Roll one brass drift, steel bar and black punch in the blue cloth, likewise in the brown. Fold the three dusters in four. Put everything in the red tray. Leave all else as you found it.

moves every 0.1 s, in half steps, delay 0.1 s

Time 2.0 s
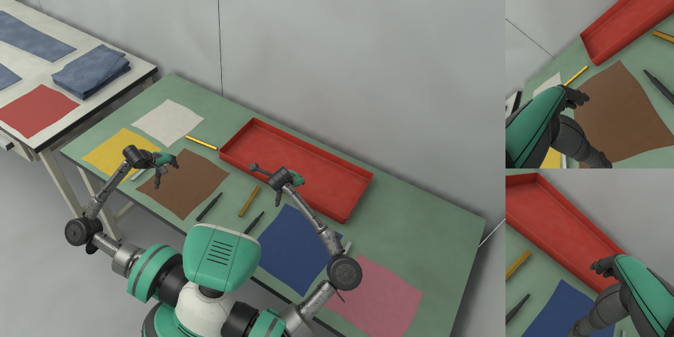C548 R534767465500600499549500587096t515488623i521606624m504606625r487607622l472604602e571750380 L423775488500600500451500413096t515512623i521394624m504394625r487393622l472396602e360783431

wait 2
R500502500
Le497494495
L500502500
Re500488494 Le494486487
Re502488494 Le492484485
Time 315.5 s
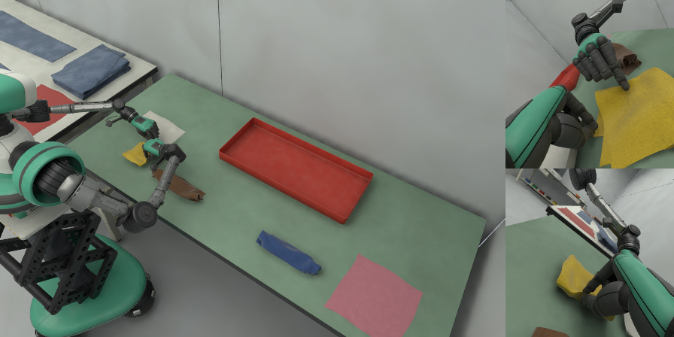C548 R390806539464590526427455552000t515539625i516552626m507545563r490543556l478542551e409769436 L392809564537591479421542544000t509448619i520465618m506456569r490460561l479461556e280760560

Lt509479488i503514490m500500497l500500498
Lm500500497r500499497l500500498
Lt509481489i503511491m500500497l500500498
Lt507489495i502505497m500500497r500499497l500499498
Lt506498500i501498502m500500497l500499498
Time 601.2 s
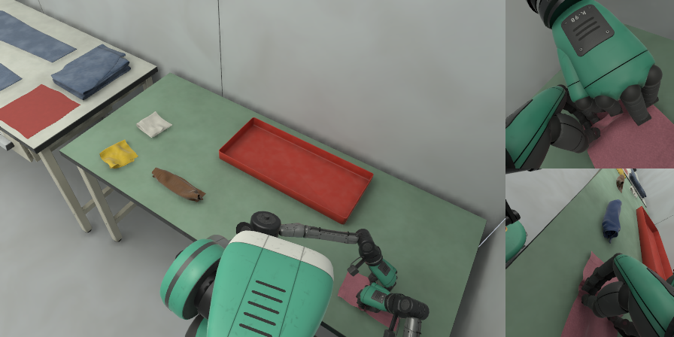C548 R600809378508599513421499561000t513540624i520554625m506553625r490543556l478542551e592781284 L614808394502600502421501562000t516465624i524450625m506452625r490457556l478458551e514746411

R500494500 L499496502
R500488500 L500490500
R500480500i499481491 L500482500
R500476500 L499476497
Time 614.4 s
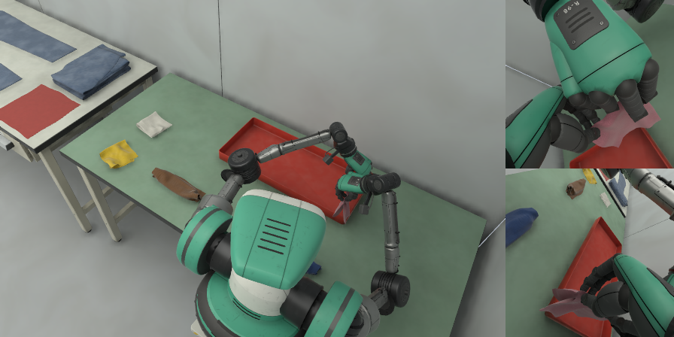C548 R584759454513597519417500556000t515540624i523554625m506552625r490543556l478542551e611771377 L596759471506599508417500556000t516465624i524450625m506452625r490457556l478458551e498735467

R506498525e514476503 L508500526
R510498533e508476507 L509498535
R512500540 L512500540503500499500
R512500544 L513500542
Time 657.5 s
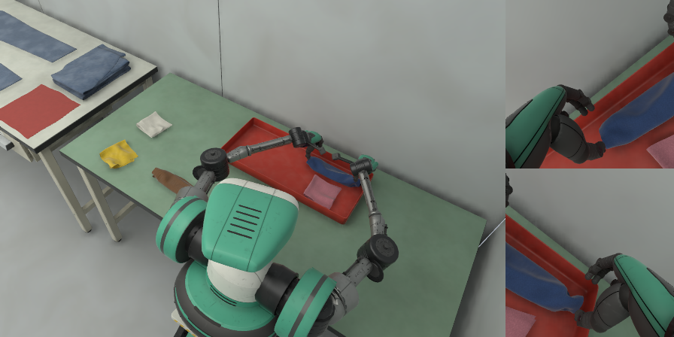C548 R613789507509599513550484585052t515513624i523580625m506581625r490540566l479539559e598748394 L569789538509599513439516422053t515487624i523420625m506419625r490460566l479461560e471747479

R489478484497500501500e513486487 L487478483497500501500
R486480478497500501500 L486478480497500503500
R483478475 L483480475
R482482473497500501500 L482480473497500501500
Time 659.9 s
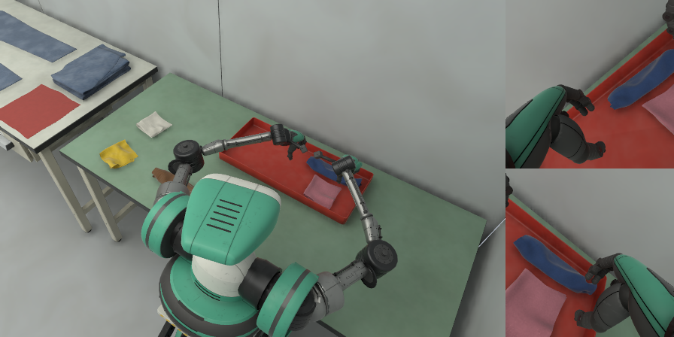C548 R591780497506599509550490586052t515513624i523580625m506581625r490540566l479539559e594745388 L547780528506599509438511422053t515487624i523420625m506419625r490460566l479461560e448745486

B488547499
B486551498
B485554499
B484557499
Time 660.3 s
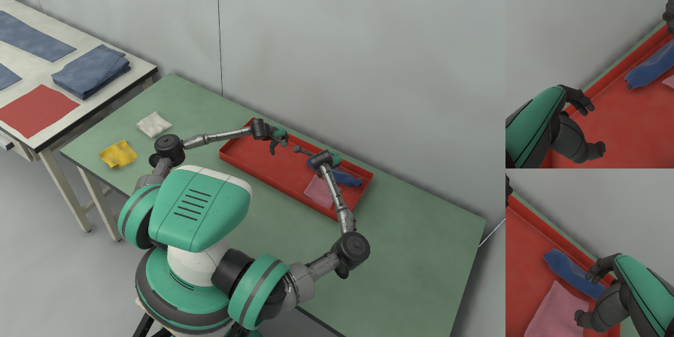C548 R573780504506599509551490586052t515513624i523580625m506581625r490540566l479539559e576745394 L528780535506599509438511422053t515487624i523420625m506419625r490460566l479461560e430745492

B484560499
B483562498
B483563498
B483563499
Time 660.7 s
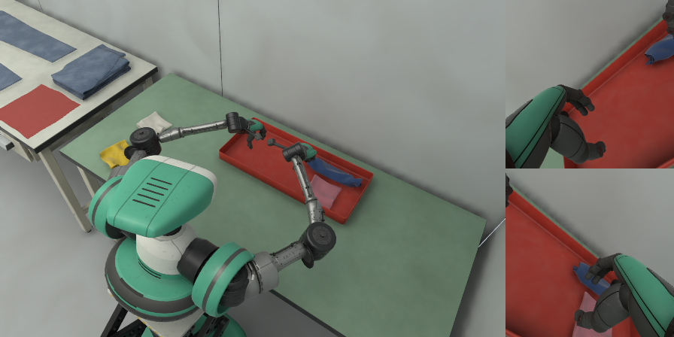C548 R549780512506599509551490585052t515513624i523580625m506581625r490540566l479539559e553745402 L505780543506599509438511423053t515487624i523420625m506419625r490460566l479461560e407745501

B483563499
B483562499
B484561498
B484559499
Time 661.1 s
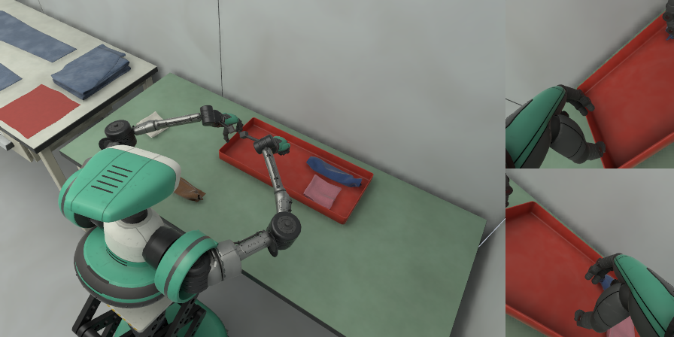C548 R524780521506599509551490585052t515513624i523580625m506581625r490540566l479539559e528745411 L480780552506599509437511423053t515487624i523420625m506419625r490460566l479461560e382745510

B485556499
B486552499
B487548498
B488544499
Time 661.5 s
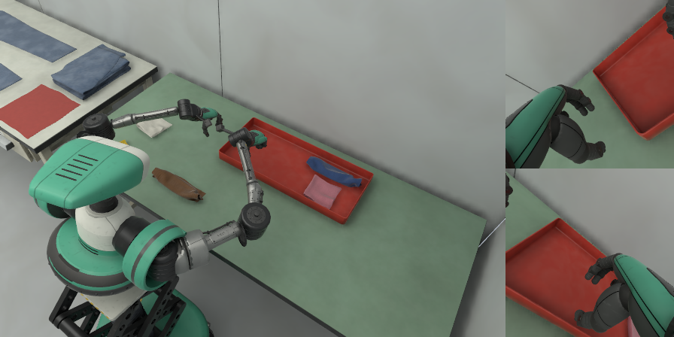C548 R503779529506599509552489585052t515513624i523580625m506581625r490540566l479539559e506745418 L459780560506599509437511423053t515487624i523420625m506419625r490460566l479461560e360745518

B489540499
B491535499
B492529499
B494523500
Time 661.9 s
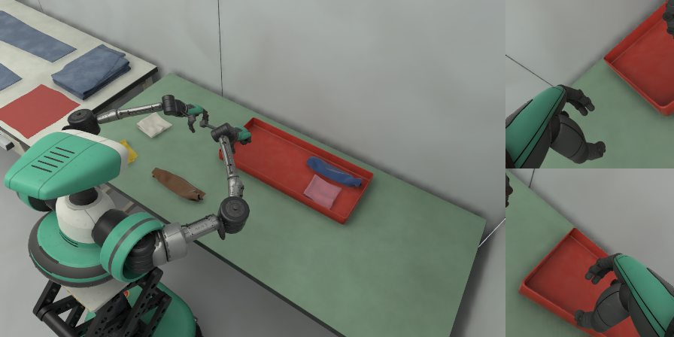C548 R488779534506599508552489585052t515513624i523580625m506581625r490540566l479539559e489745424 L444780565506599509437511423053t515487624i523420625m506419625r490460566l479461560e344745524

B495517500
B497511500
hold
hold
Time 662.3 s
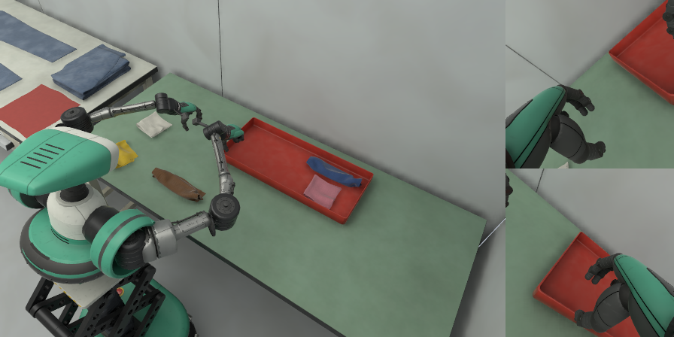C548 R482780536506599508552489585052t515513624i523580625m506581625r490540566l479539559e482745427 L438780568506599509437511423053t515487624i523420625m506419625r490460566l479461560e337745527

hold
hold
hold
hold
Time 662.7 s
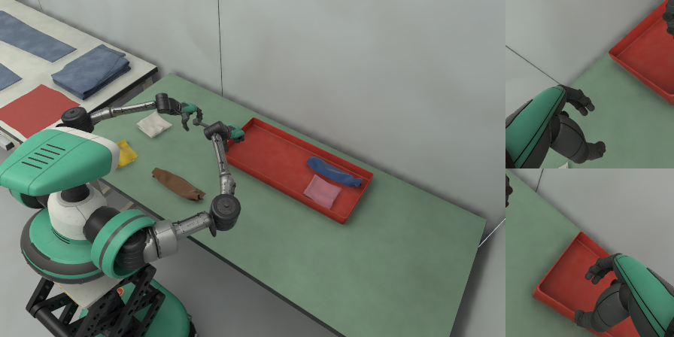C548 R483780536506599509552490585052t515513624i523580625m506581625r490540566l479539559e482745427 L439780567506599509437511423053t515487624i523420625m506419625r490460566l479461560e337745527

R496500494t500494500i501506500m500506500 L496500494t500505500i500494500m500494500
R492502487t500489500i501511500m500511500 L492502487t500511500i500489500m500489500
R488504479t500484500i500515500m500515500 L486504480t500516500i500485500m500485500
R482504473497500501500t500483500i500513501m500516500 L481504475497500501500t500517500i500487501m500483500
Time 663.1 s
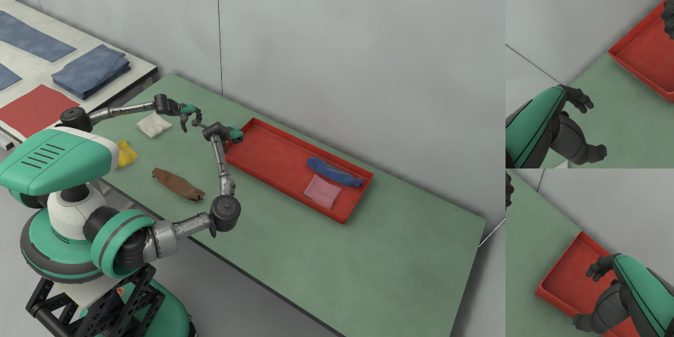C548 R481780534506599509552490585068t515505624i524589625m506589625r490540566l479539559e482745426 L438780566506599509437511423069t515495625i524411625m506411625r490460566l479461560e336745527

R475506466t500487499i500510500m500513500 L475506466t500513499i500490500m500487500
R473506461497500501500i500505500 L473508461497500503500i500494499
R472508459497500501500i500504499 L472508457i500497499
R470508458497500503500 L470508456497500501500
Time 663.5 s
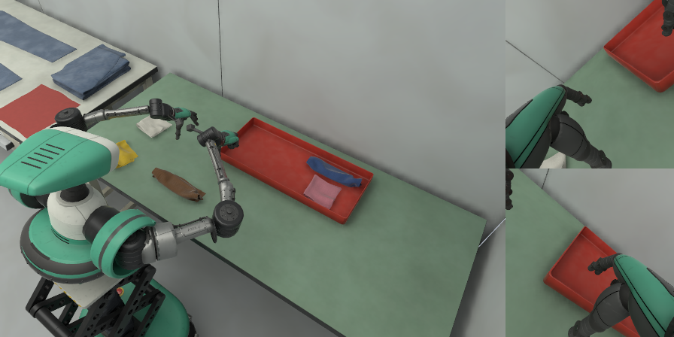C548 R476781527506600507552491585096t515490623i524602625m506604625r490540566l479539559e485746421 L433782559505600508437509423096t515510624i523400626m506396625r490460566l479461560e331747528

R470510458 L470508458497500501500
R472508459497500501500e511498474 L469508460497500503500
R472508459497500501500 L470508458497502503500
R472508457497500503500 L470508458e469494498
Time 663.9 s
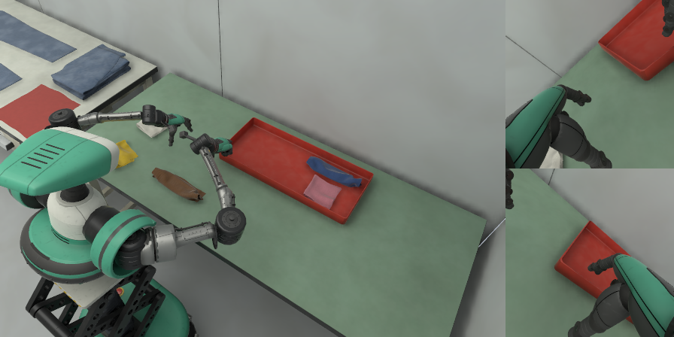C548 R470783519504600506552493585096t515490623i524601626m506604625r490540566l479539559e487747416 L427783550504600506437507423096t515511624i524398626m506396625r490460566l479461560e325748527

R470510456 L472508459497500501500
R470508458497500501500 L472508459497500503500
R470508458496500501500 L470510458495500503500
R472508459 L470508458
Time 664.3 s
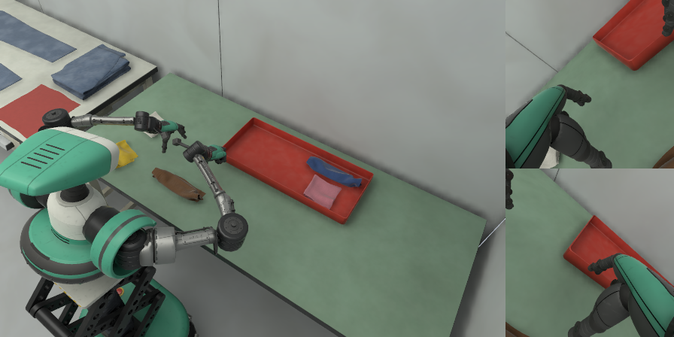C548 R464785510503600505552494585096t515490623i524601626m506604625r490540566l479539559e488748411 L421785542503600505436505423096t515511624i524398626m506396625r490460566l479461560e319747527

R472510459497500503500 L470508458497500501500
R472510459497500503500 L472508457497500503500
R472508459 L472508459
R472508459497500501500e504496482 L472508459497502503500
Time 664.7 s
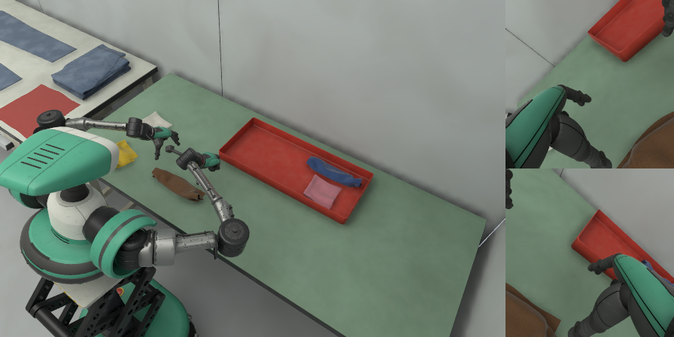C548 R458787502502600503553497585096t515490623i524601626m506604625r490540566l479539559e489749406 L415787533502600502436503423096t515511624i524398626m506396625r490460566l479461560e314748526

R470508458497500501500 L469508460
R472508459496500501500 L470508458497500501500
R474508464 L474508464497500501500
R479506470497500501500 L481506470
